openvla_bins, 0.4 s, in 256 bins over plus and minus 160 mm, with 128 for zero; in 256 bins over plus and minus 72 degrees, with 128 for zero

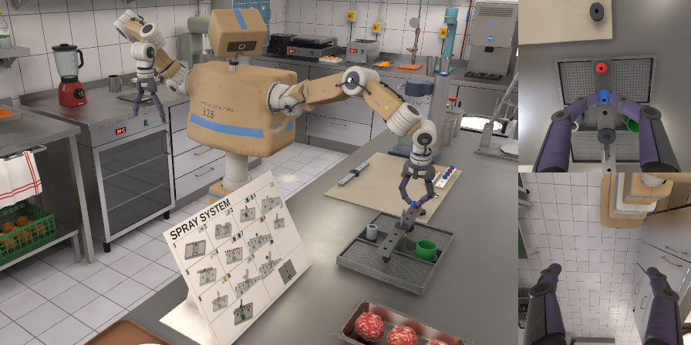R -412 -213 1689, -1 92 40, 83 23 -51, 126, tips 0 -74 146, 0 74 147. L 484 90 1403, 6 85 52, 82 25 -51, 12, tips 0 14 145, 0 -15 146. Base. Camera 774, 1 -92 -40

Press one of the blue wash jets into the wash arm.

128 128 128 128 128 128 255 128 128 128 128 128 128 128 129 128 128 128 128 1 128 128 128 128 128 128 128 128 128
